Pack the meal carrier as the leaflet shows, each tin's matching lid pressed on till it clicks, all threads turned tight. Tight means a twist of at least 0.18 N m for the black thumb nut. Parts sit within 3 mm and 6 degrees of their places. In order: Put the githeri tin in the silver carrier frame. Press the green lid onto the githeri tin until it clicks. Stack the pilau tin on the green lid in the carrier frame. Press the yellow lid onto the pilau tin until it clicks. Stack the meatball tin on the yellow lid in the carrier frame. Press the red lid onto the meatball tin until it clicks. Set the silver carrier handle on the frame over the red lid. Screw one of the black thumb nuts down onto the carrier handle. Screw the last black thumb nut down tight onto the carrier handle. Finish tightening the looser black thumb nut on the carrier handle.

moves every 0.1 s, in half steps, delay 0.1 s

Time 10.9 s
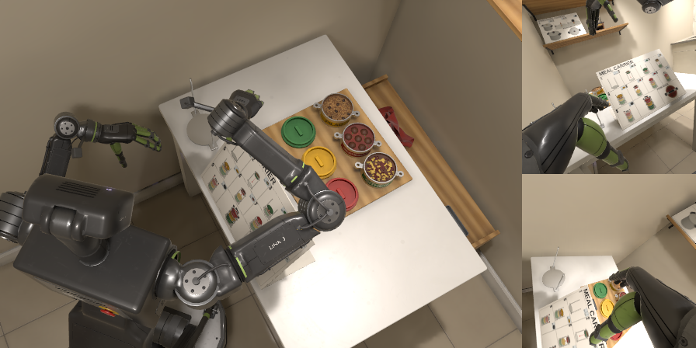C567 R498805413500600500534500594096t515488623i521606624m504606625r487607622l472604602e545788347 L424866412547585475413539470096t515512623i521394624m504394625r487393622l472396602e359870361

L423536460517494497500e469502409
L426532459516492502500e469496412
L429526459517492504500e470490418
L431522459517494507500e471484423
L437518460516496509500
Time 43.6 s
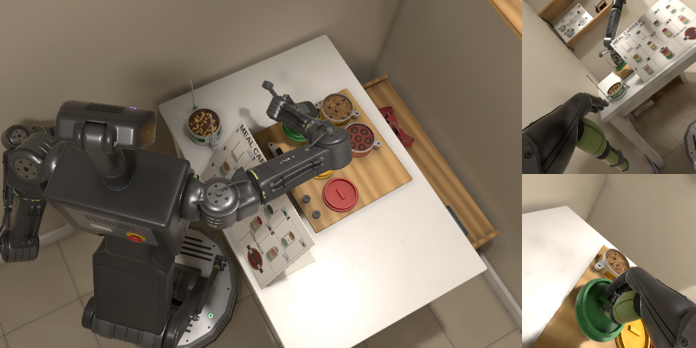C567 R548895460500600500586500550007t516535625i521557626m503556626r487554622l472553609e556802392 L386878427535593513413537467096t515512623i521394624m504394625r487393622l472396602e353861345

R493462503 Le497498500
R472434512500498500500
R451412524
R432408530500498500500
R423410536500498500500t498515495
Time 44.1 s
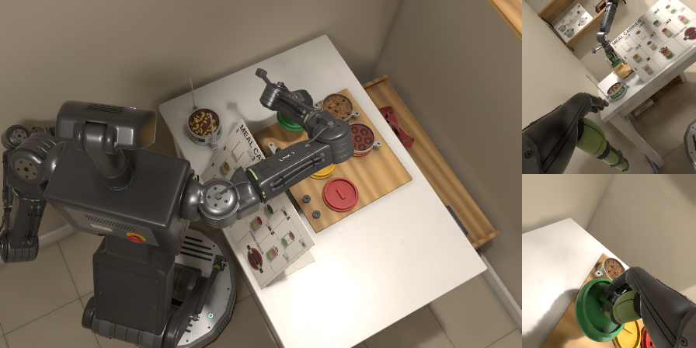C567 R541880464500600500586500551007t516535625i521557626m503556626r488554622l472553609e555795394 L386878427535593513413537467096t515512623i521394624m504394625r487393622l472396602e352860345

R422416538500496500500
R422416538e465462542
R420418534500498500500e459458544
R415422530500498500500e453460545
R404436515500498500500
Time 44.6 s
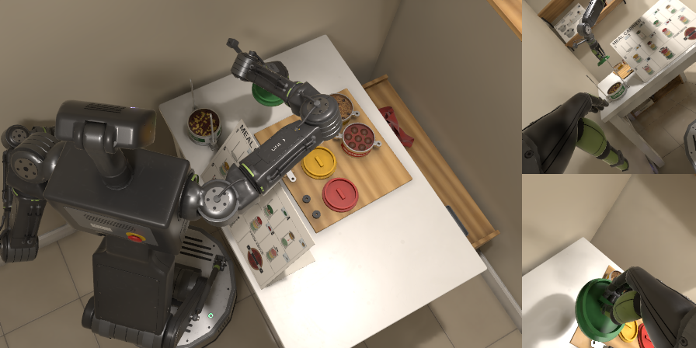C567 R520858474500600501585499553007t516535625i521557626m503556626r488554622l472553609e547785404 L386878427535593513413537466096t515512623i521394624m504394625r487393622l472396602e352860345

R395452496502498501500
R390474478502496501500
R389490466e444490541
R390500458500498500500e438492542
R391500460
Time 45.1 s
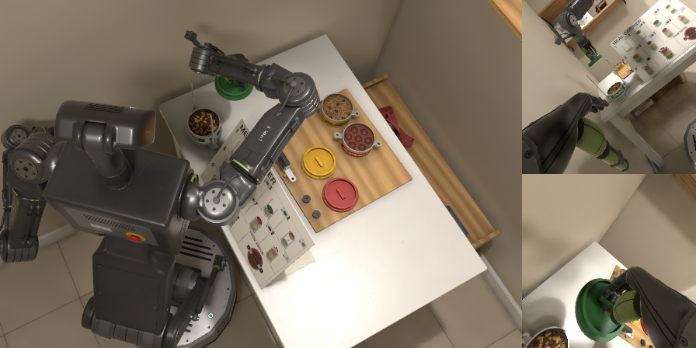C567 R491849471500600502584499555007t516535625i521557626m503556626r488554622l472553609e533780416 L385878427535593513413537466096t515512623i521394624m504394625r487393622l472396602e352860345

R402502462500498500500
R422502469
R446500476
R469498485t497515495m501494497
R489498492
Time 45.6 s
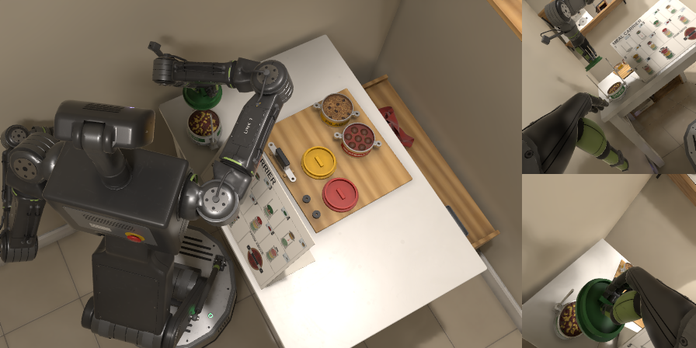C567 R469850463501600502583498556007t515535625i521557626m503556626r488554622l472553609e518781424 L385878428535593513414537466096t515512623i521394624m504394625r487393622l472396602e352860345

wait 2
R501498498
hold
R500506497
R501518498
R501540498e494518505
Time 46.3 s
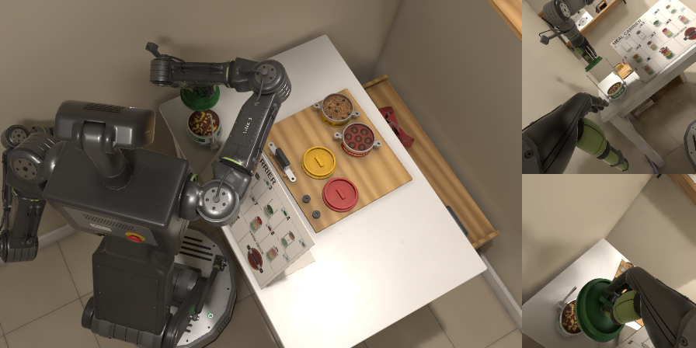C567 R468850463500600502583499556007t515534625i521557626m504556626r488554622l472553609e517782425 L385878427535593513414537466096t515512623i521394624m504394625r487393622l472396602e352860345

R503568500e491536509
R502586497e491550509
R502592497e490554507
R502592497e485556507 Le497504500
R501590498e485558504
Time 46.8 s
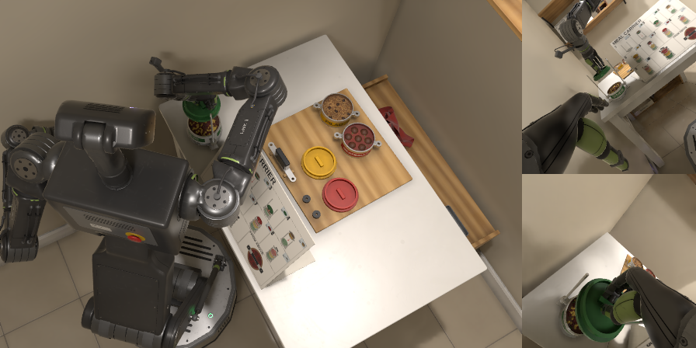C567 R469869463500600501583499556007t515534625i521557626m504556626r488554622l472553609e514792427 L385878428535593513414537466096t515512623i521394624m504394625r487393622l472396602e352861345

R501582498e487562501
R503572500e493566495
R502556497e497556493
R502532497
R501516498
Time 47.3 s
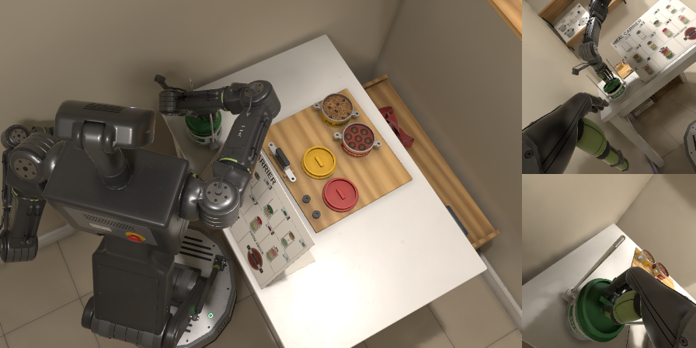C567 R469890463501600501583499556007t515534625i521557626m504556626r488554622l472553609e512808427 L385878428535593513414537466096t515512623i521394624m504394625r487393622l472396602e352860345

R501504498500502500500
hold
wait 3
R502498497
R504498498
R504498498
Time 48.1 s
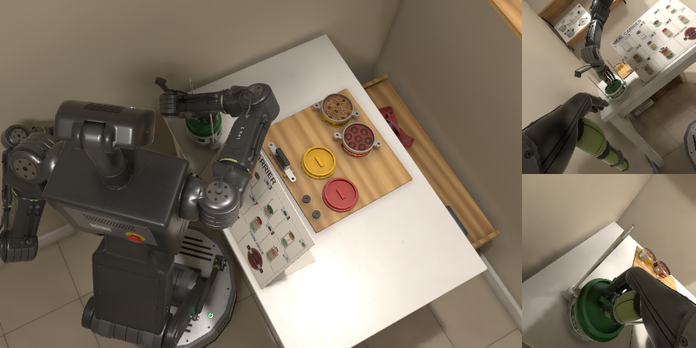C567 R469893463501600501583499555007t515534625i521557626m504556626r488554622l472553609e511810427 L385878427535593513414537466096t515512623i521394624m504394625r487393622l472396602e352860345

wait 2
R500498497
R500498497501500498500
R500502497
R501508498
R501514498
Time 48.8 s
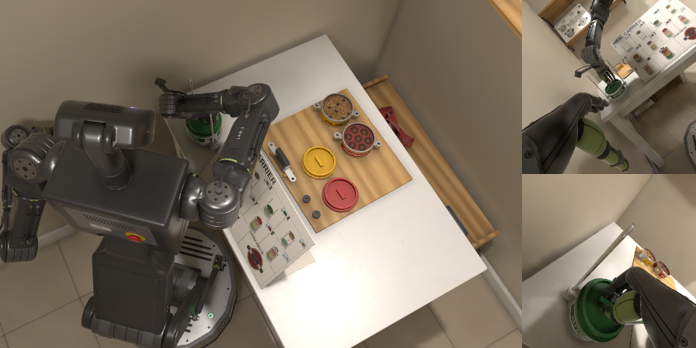C567 R469893463501600502583498555007t515534625i521557626m504556626r488554622l472553609e511810427 L385878427535593513414537466096t515512623i521394624m504394625r487393622l472396602e352860345

R501514498e501520496
R502516497e503526492
R502518497e503526492
R502524497
R502530497t502516495i500492497m500496498
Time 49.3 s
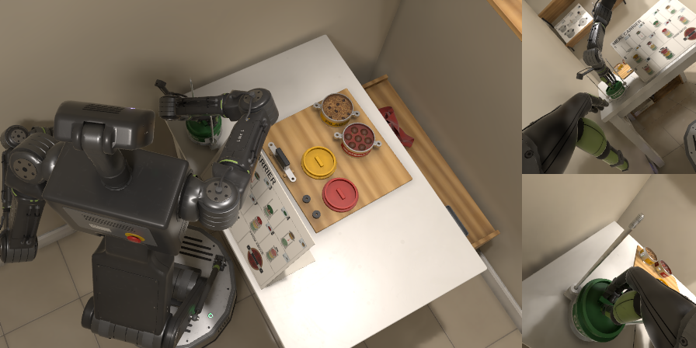C567 R468896463501600502583498555007t515535625i521557626m504556625r488554622l472553609e511814426 L385878427535593513414537467096t515512623i521394624m504394625r487393622l472396602e352860345

R504532498
R504536498
hold
hold
hold
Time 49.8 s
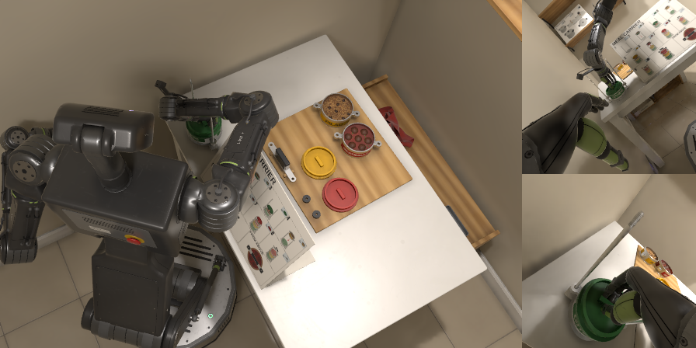C567 R468896463501600503583498555007t515535624i521558626m504557625r488555622l472553609e511815425 L385878427535593513414538467096t515512623i521394624m504394625r487393622l472396602e352860345

R504526498
R504514498
R504504498
R503496500
R501488498
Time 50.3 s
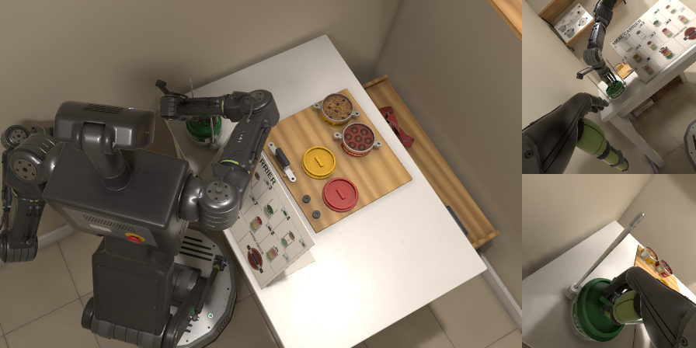C567 R469896463501600502583499555007t516535625i522557626m504556625r488555622l472553609e512815425 L385878427535593513414537467096t515512623i521394624m504394625r487393622l472396602e352860345

R501482498
R501482498
hold
hold
hold
R501502498
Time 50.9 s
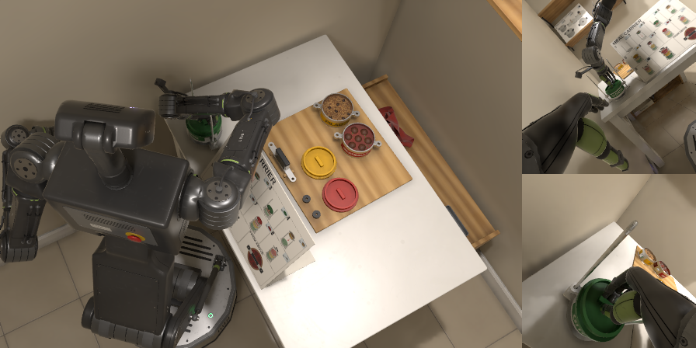C567 R469894463501600502583498555007t516535625i522557626m504557626r488555622l472553609e512814425 L385878428535593513414537466096t515512623i521394624m504394625r487393622l472396602e352860345

R501506498
R501506498
R501502498
hold
Rt499516494i499492497
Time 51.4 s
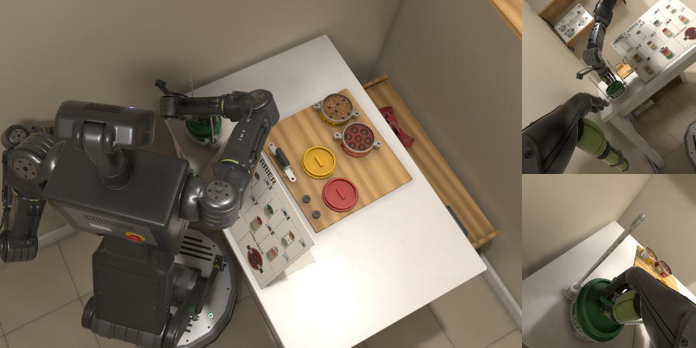C567 R468896463501600502583498555007t516535625i522557626m504557626r488555622l472553609e512815425 L385878428535593513414537466096t515512623i521394624m504394625r487393622l472396602e352860345

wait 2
Rt500508498i500496499m500497499r500499499
Rt501500500i501500500m500499500r500499500
Rt500498500i500502500m500502500r500502500l500502500
Rt500496500i500504500m500505500r500505500l500505500
Rt499491500i500510500m500512500r500511500l500516500
Ri500508500m500509500r500512500l500514500
Rt499496500
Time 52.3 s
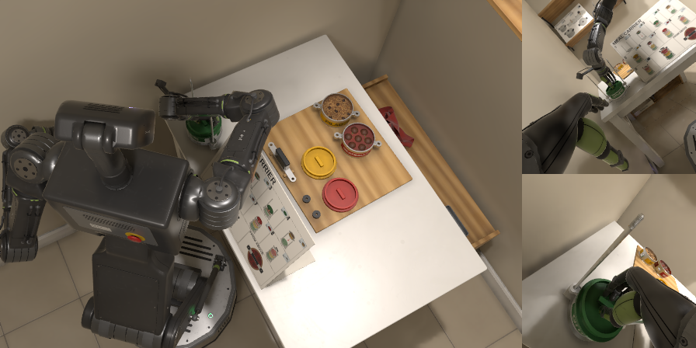C567 R469895463501600502583498555022t515528625i522564626m504564626r488562622l472562609e512815425 L385878427535593513414537466096t515512623i521394624m504394625r487393622l472396602e352860345

Rl501504500
Ri499500500
hold
R501494498
R502486497
R502472497e505478503
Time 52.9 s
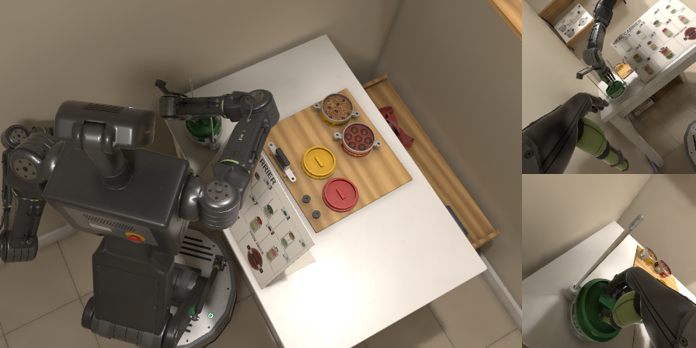C567 R469895463501600502583498555027t515526625i521567626m504567626r488568622l473569609e512815425 L385878427535593513414537466096t515512623i521394624m504394625r487393622l472396602e352860345

R501456498
R501436498
R502418497
R502406497e515444503
R501404498e513442502
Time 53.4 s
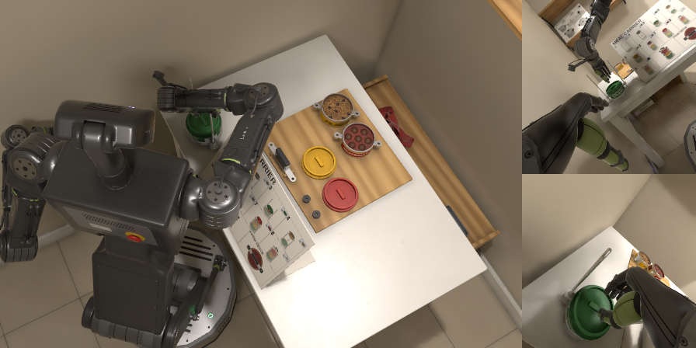C567 R469881463501600502583498555026t515526625i521567626m504567626r488568622l473569609e515807426 L385878428535593513414537466096t515512623i521394624m504394625r487393622l472396602e352860345

R501404498e513446499
R501402498e511446498 Le501498498
R501414498e507454497
R502438497e505458496
R502464497e502466497
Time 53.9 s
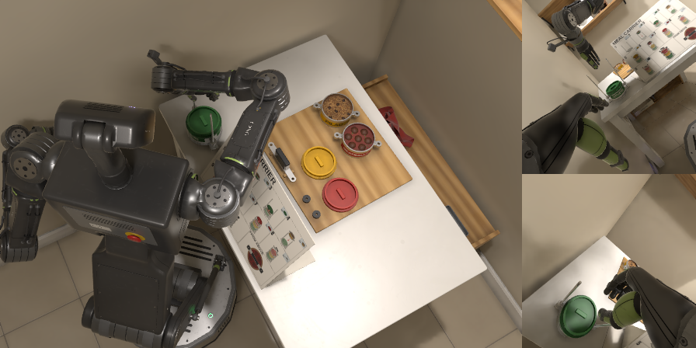C567 R469856463501600502584498555026t515526625i521567626m504567626r488568622l473569609e518792426 L385878427535593513414537466096t515512623i521394624m504394625r487393622l472396602e352860345

Re501482498
hold
hold
R501500498
hold
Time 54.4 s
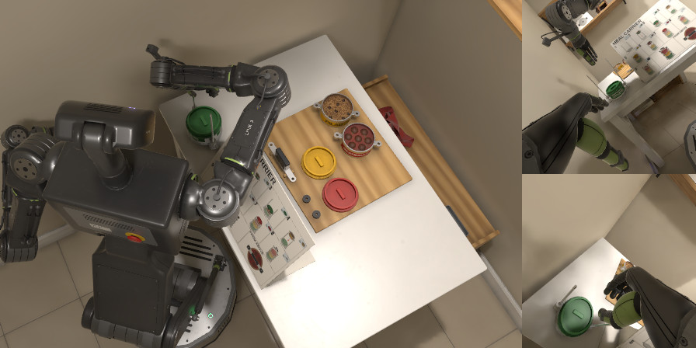C567 R469852463501600502584498555026t515526625i521567626m504567626r488568622l473569609e518788425 L385878427535593513414537467096t515512623i521394624m504394625r487393622l472396602e352860345

R504498498t500496500i500505500m500505500r500504500l500505500
R515498503500496500500t500484500i500517500m500516500r500512500l500517500e512484494
R535498510500492500500t500473500i500528500m500528500r500521501l499523498e525470486
R568498521500486500500t501467498i500534498m500535499r500529500l498530492e552472471
R594498530499480502500t500467493i500536490m500535493r500536493l499527487e578482455
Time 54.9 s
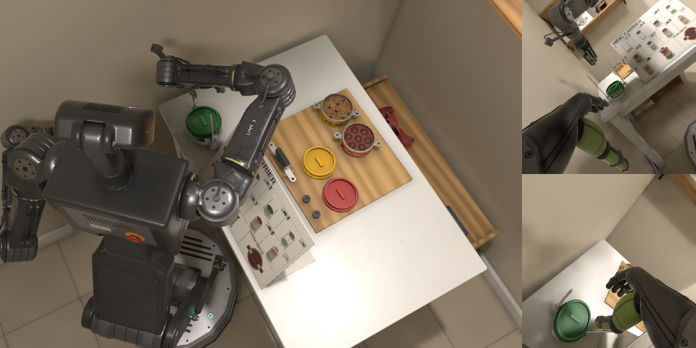C567 R473852465501600502581498558067t515507625i521589626m504588626r488584623l472589609e520785424 L385878427535593513414537466096t515512623i521394624m504394625r487393622l472396602e352860345

R607496536499478502500t501469488i500527487m500532486r500532489l499527482e587502447
R608496538500478500500t500477487i500517489
R608500535500478500500t498488492i500511492r500511494
R607502532502476501500t499495495r500508495l500504496
R607510525503476500500i500503498e557506440
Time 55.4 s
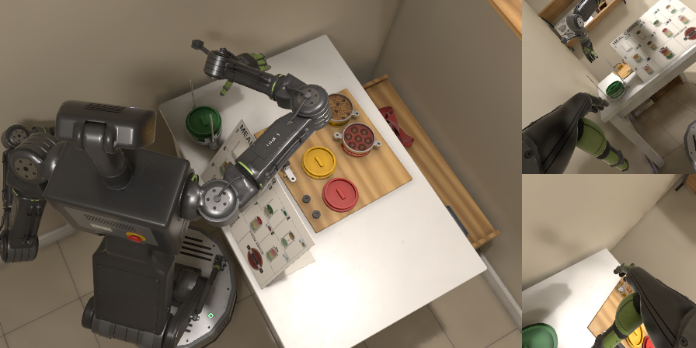C567 R502852475500600500567499574096t514469612i521624612m504626613r488622612l471620589e541784410 L386878427535593513414537466096t515512623i521394624m504394625r487393622l472396602e352860345

R608520518501476498500t501499499
R606528509500476500500
R605536504500478500500
R603542500500478500500e534522448
R603544497502476501500e528520454
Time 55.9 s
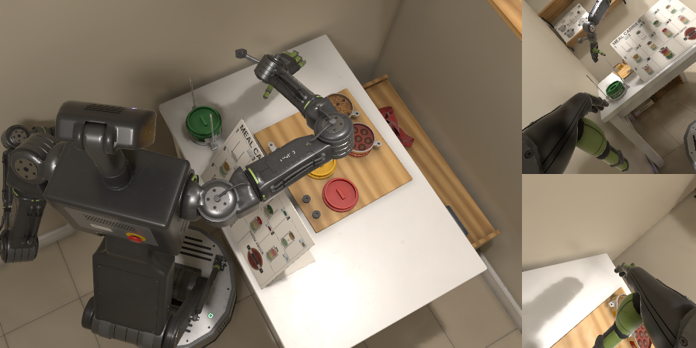C567 R531860478501600500549500587096t515468611i521625611m504626612r488626609l470622588e555789394 L386878427535593513413537467096t515512623i521394624m504394625r487393622l472396602e352860345

R601542496502476501500e523516457
R601544496500478500500e516518467
R602542499501478498500e509520480
R599544499501478498500e504524491
R590544498500478500500e500532500
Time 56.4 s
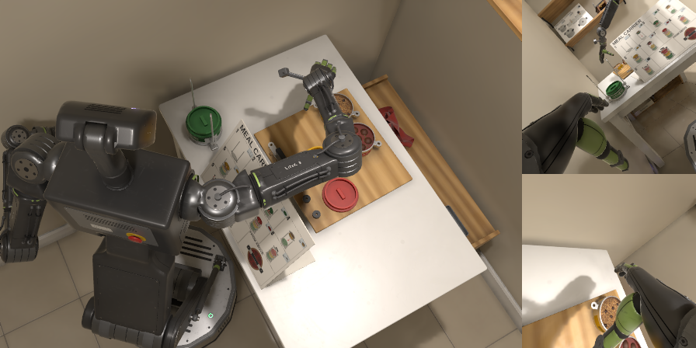C567 R559872477500600499529501596096t515468611i521625611m504626612r488626609l470622588e560794385 L386878427535593513413537467096t515512623i521394624m504394625r487393622l472396602e352860345

R580548498501478498500e495540507
R563554498501484498500e491550513
R543560499501492498500e487554515
R523556499e486544517
R508538499e489526512
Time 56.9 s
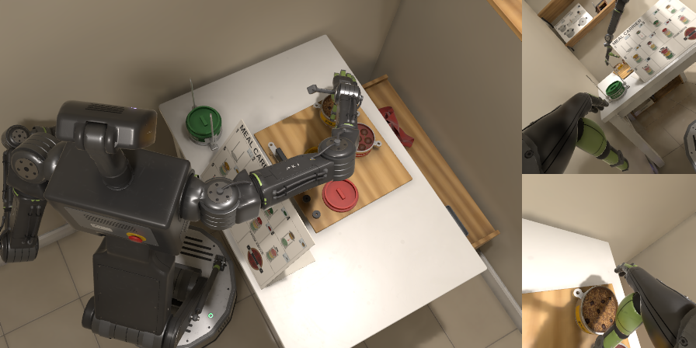C567 R577888477500600499516501599096t515468611i521625611m504626612r488626609l470622588e558805387 L386878427535593513413537466096t515512623i521394624m504394625r487393622l472396602e352860345

R500518500
hold
hold
hold
hold
hold
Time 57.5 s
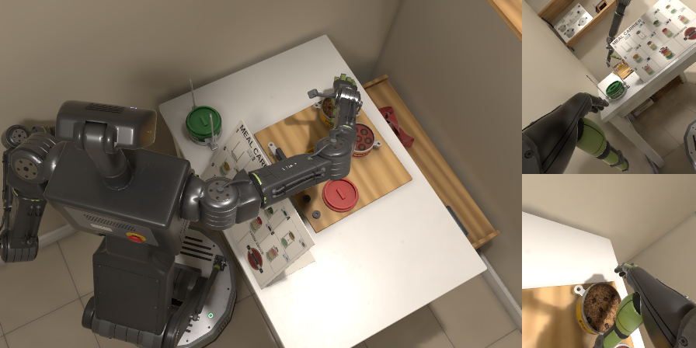C567 R577892477501600499516501599096t515468611i521625611m504626612r488626609l470622588e557809389 L386878427535593513413537467096t515512623i521394624m504394625r487393622l472396602e352860345

R496496499
hold
hold
R498498499
R498506499
R497516498
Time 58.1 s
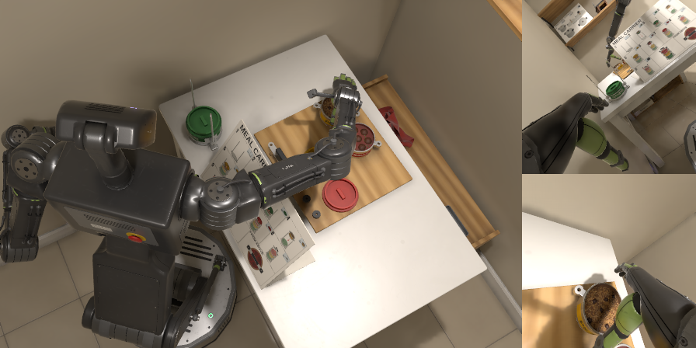C567 R577892477501600499516501599096t515468611i521625611m504626612r488626609l470622588e557809389 L386878427535593513413537467096t515512623i521394624m504394625r487393622l472396602e352860345

R497526498
R497532498
R498534499
R498530499
R498522499
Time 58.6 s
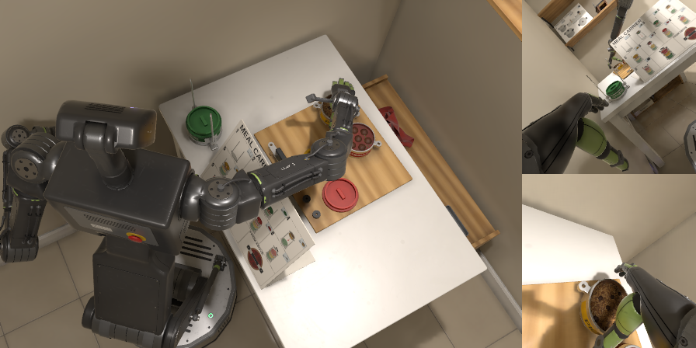C567 R577899477501600499516501599096t515468611i521625611m504626612r488626609l470622588e554814390 L386878427535593513413537466096t515512623i521394624m504394625r487393622l472396602e352860345

R498512499
R498504499
hold
hold
hold
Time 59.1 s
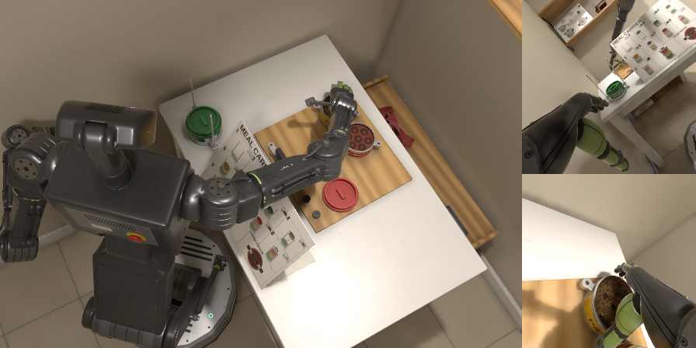C567 R577903477501600499515501599096t515468611i521625611m504626612r488626609l470622588e553818391 L386878427535593513413537467096t515512623i521394624m504394625r487393622l472396602e352860345

Rt487507504i502494505m500495506r499495506l495496504
Rt488517509m500489506r499485507
Rt490523511m500487506r498485507
Rt493522508i501500501m499486505r497484506
Rt498530507i501502500m499488504r498484504
Rt496534504m499488504r498484504
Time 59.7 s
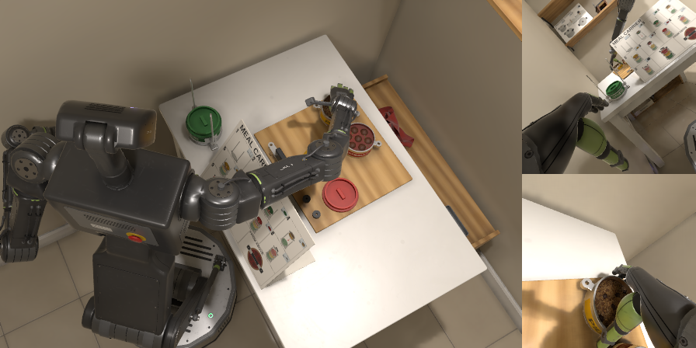C567 R577903477501600499515501599096t502487621i523620616m503614619r485612617l466618592e553817391 L386878427535593513413537467096t515512623i521394624m504394625r487393622l472396602e352860345

Rt495539502i500504499m500486503r499484503
R500498500500500500500t495541500i500504498
R500498500t494539500i500505497
Rm500484503r500482504
Rt497536501
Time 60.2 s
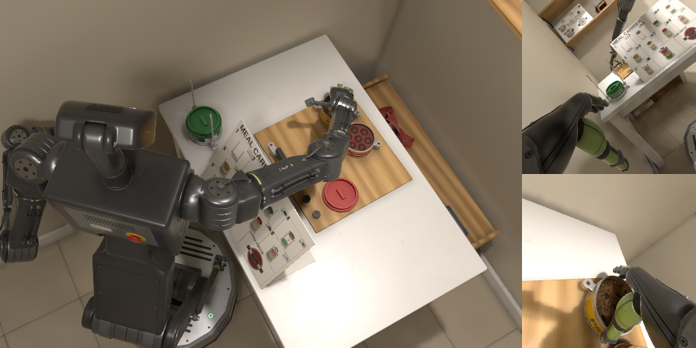C567 R577903477501600500515500599096t498496621i524626614m502614620r483612617l466618592e553818391 L386878427535593513413537467096t515512623i521394624m504394625r487393622l472396602e352860345

hold
R500496500
R500490500
R500480500
R499464502
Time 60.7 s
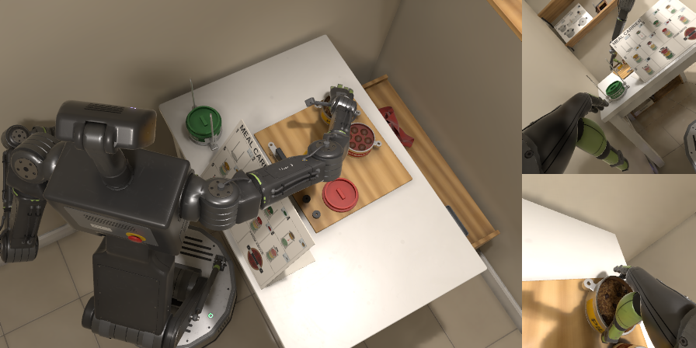C567 R577903477501600499515500599096t497497621i524628612m501615621r482613617l466618592e553817391 L386878427535593513413537467096t515512623i521394624m504394625r487393622l472396602e352860345

R498448499
R497438498e519458487
R497438498e517460490
R498452499e510470493
R498468499e507482497
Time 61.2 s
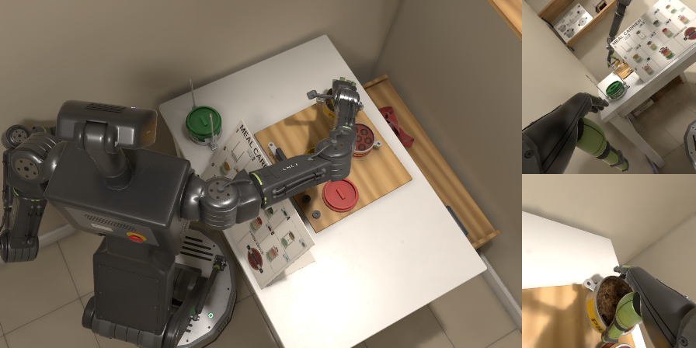C567 R577891477501600499515500599096t497497621i524628612m501615621r481613617l466618592e557809388 L386878427535593513413537467096t515512623i521394624m504394625r487393622l472396602e352860345

R498482499e503488500
hold
hold
hold
R496480499500502500500
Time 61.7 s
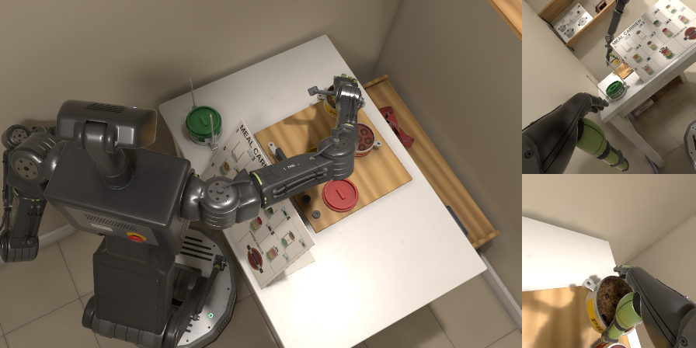C567 R577888477501600499515501599096t497497621i524628612m501615621r481613617l466618592e558806387 L386878427535593513413537467096t515512623i521394624m504394625r487393622l472396602e352860345

R490462500500506500500
R468442500501512498500
R442430498501518498500
R422430499500520500500
R412440499500522500500
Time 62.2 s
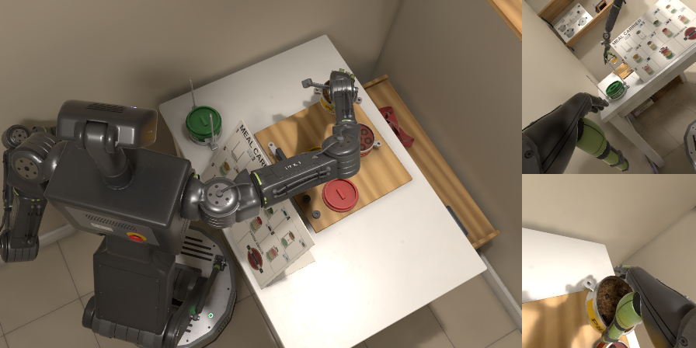C567 R571878477501600500524500597096t496497621i524628612m501615621r481613617l466618592e560797385 L386878427535593513413537467096t515512623i521394624m504394625r487393622l472396602e352860345

R410446500500520500500
R408446501500520500500
R408446501499520502500e488470521
R408448501497520500500
R407446500498520499500
